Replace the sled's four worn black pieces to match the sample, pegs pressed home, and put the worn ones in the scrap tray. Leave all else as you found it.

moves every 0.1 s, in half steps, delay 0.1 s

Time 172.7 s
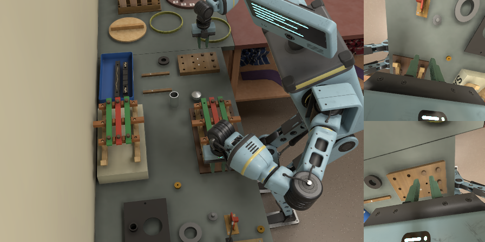C551 R526849659501600499599499511025e592784696 L534826462501600500401501489028e593781414

hold
R499500498
hold
hold
hold
R500512500
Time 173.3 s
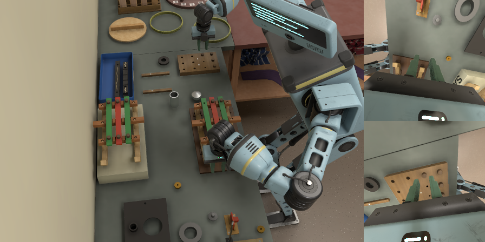C551 R526851659500600500599500511025e592784696 L534826462501600500401501489028e593781414

R500524500
R499530498
R500532500
R500530500
R500522500
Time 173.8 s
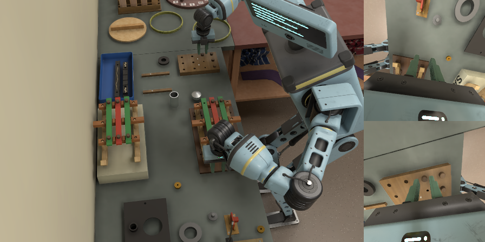C551 R526859659501600500599499511025e590785696 L534826462501600500401501489028e593781414

R500512500
R500504500500500500475
R500500500
hold
hold
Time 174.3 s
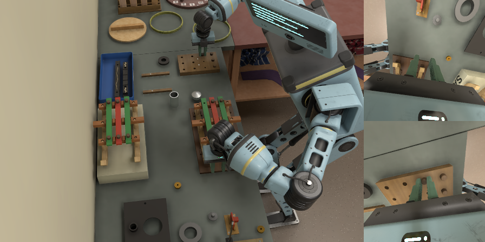C551 R526860659501600500599499511013e590786696 L534826462501600500401501489028e593781414

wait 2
R500482500
R500460500
R500434500
R499416492
R499418456
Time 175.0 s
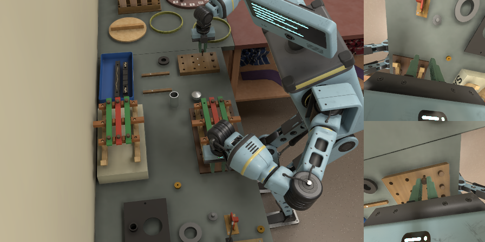C551 R526849658500600500599500511013e592783696 L534826462501600500401501489028e593781414

R498434416e455498489
R497460387
R498476375
R498486370
R498486370
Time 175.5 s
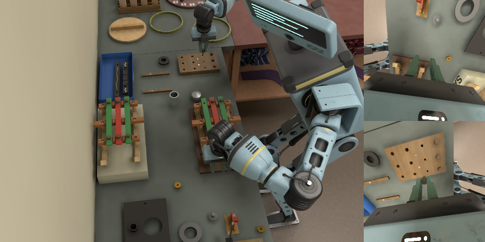C551 R526836632501600500599499511013e572785688 L534826462501600500401501489028e593782414

R498488368
R498486368e400504419
R498486370e409498412
R498486370e414500402
R498486370e421500393
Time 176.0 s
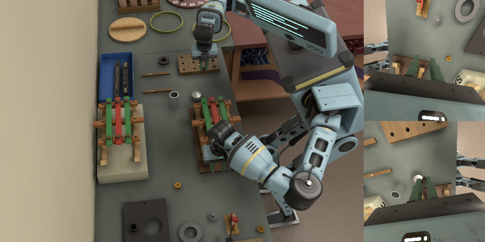C551 R525832596501600500599499511013e545787665 L534825462501600500401501489028e593781414

R498486370e432498387
R497488373e445494387
R499498385
R500514427
R500528468
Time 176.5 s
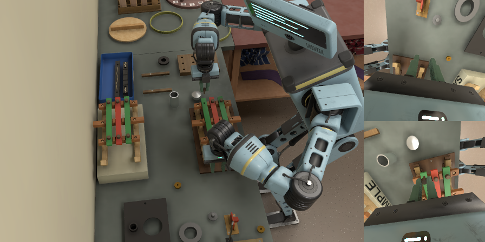C551 R524830562502600500599498511013e532787636 L534826462501600500401501489028e593782414

R500524494
hold
hold
hold
hold
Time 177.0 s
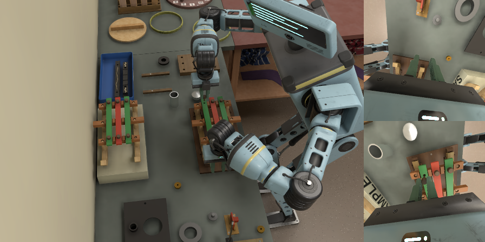C551 R524834560501600500599499511013e532789636 L534826462501600500401501489028e593782414

hold
R499510498
R501518496
R501522497
R500520500
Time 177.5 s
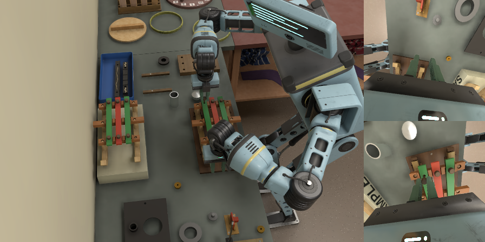C551 R524837560502600500599499511013e532790636 L534826462501600500401501489028e593782414

R498520501
R498518501
R500522500
R500524500
R500526500
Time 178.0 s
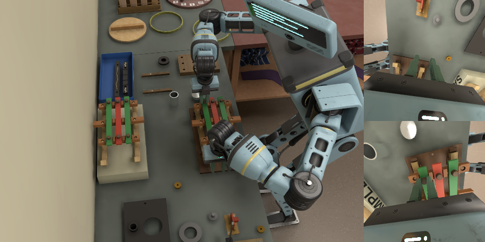C551 R524841560501600499599499511013e532793636 L534826462501600500401501489028e593782414

R501528502
hold
R501518502
hold
hold
R501508502
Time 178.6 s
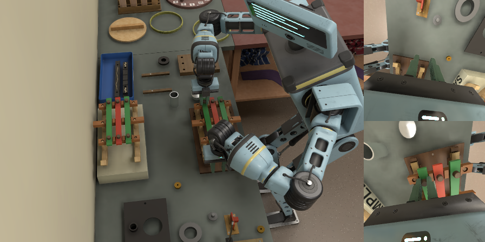C551 R524843560501600499599499511013e533794636 L534826462501600500401501489028e593782414

R501502502500500500510
R501502502500500500507
hold
hold
R500498500
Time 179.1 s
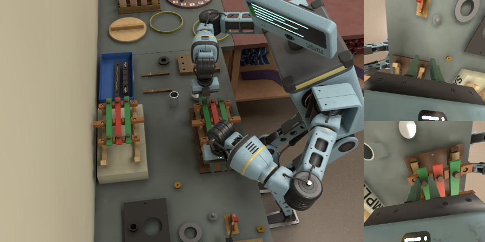C551 R524843560501600499599499511020e533794636 L534826462501600500401501489028e593782414

R500476500
R500458500
R500468500
R500488500500500500480
hold
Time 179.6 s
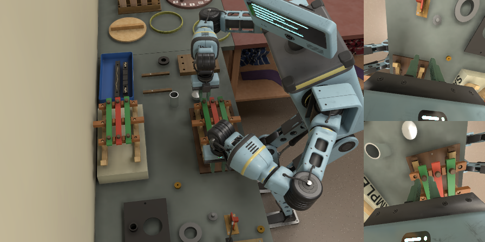C551 R524837560501600499599499511017e532791636 L534826462501600500401501489028e593782414

hold
hold
R500502500
R500508500
R500514500e501498502
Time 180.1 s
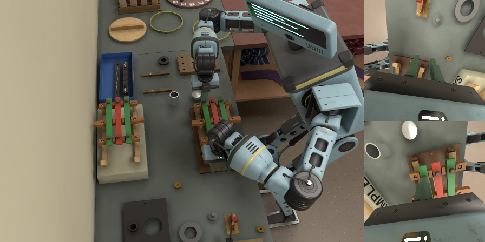C551 R524837560501600499599499511000e532791636 L534826462501600500401501489028e593782414

R500518500
R500520500
R500526500
R500530500
R499522498
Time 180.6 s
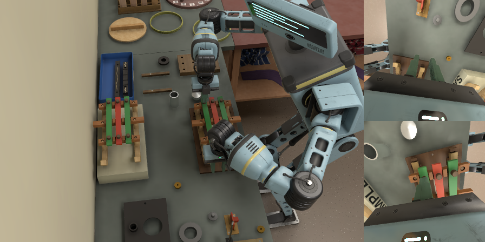C551 R524840560500600499599500511000e532791636 L534826462501600500401501489028e593781414

hold
hold
R499506498
R501488502
R503468516
R508456537500500500525
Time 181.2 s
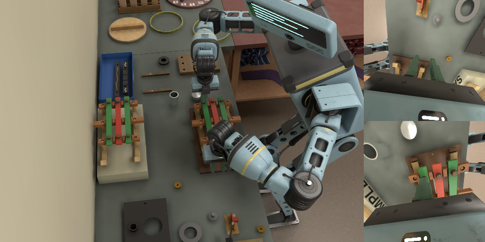C551 R524838561501600500599499511000e532790637 L534826462501600500401501489028e593782414

R516472575
R522494606
R524504620
R525504622e568494615
R525504622e582490612
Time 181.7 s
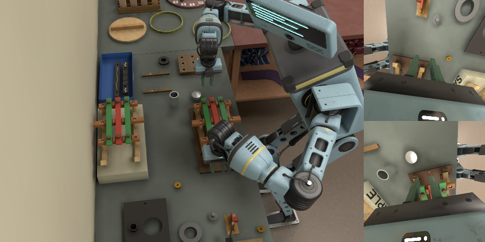C551 R529834586501600499599499511025e545788664 L534826462501600500401501489028e593782414

R524504620e593490607
R524506620
R527508622
R524508620
R523518617
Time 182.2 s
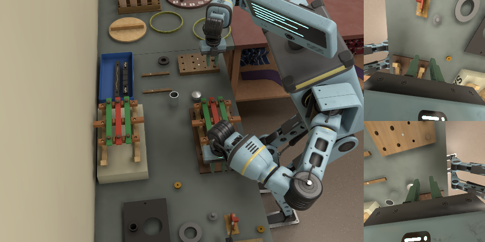C551 R536835619501600499599500511025e574785689 L534826462501600500401501489028e593781414

R519548593500502500500
R514574563
R506568532
R501548508
R500524500
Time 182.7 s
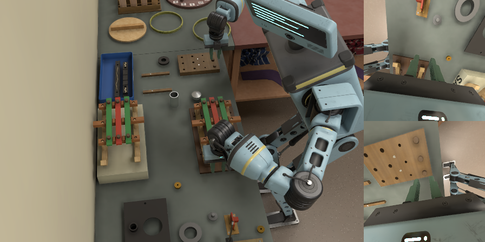C551 R540849638500600499599500511025e589785695 L534826462501600500401501489028e593781414

hold
hold
hold
hold
R497512499
R498524501
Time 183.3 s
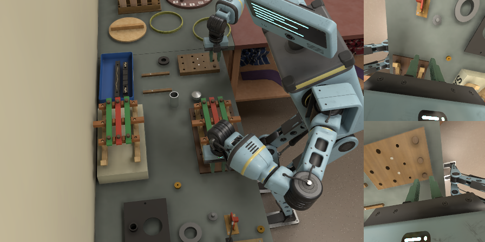C551 R540851638500600499599500510025e589785695 L534826462501600500401501489028e593781414

R500532500
R500534500
R500530500
R500522500
R500510500
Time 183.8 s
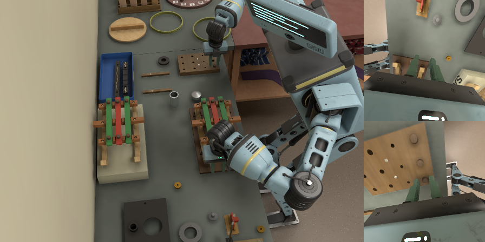C551 R540859638500600499599500511025e588787695 L534826462501600500401501489028e593781414

R500504500500500500475
hold
hold
hold
hold
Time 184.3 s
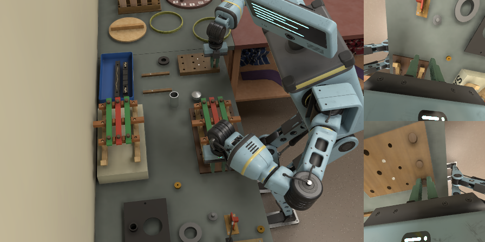C551 R540860638501600499599499511013e588787695 L534826462501600500401501489028e593781414

hold
R498482501
R498464501
R497442499
R499422496
R501402491
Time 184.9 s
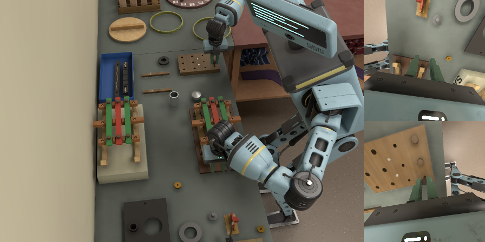C551 R540851637500600499599500510013e589785695 L534826462501600500401501489028e593781414

R502392480
R503416444e446492482
R505448406e409500466
R503476386e386508446
R501494378e379512430
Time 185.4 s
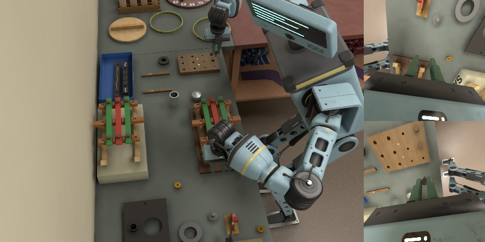C551 R541829622500600499599500511013e572784688 L534826462501600500401501489028e593781414

R508502375
R515502377
R515500377
R511500379
R509500377e423498378
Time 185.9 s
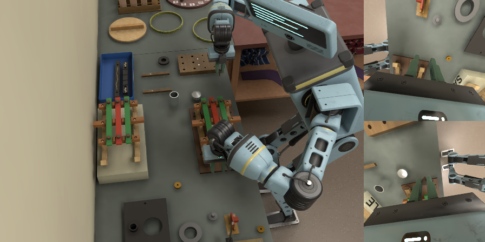C551 R543829588501600500599499511013e543787661 L534826462501600500401501489028e593782414

R509500377e437494375
R509500377e451496373
R510500379
R510500379500498500500
R509500377
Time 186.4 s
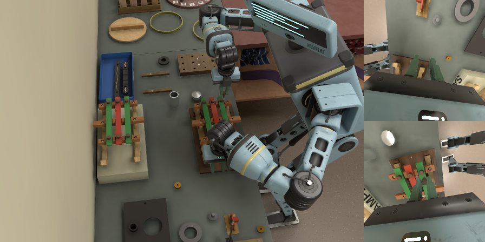C551 R546829555501600500599499511013e530786625 L534826462501600500401501489028e593781414

R509500377
R510500379
R507502384
R506506395e519492403
R503518432
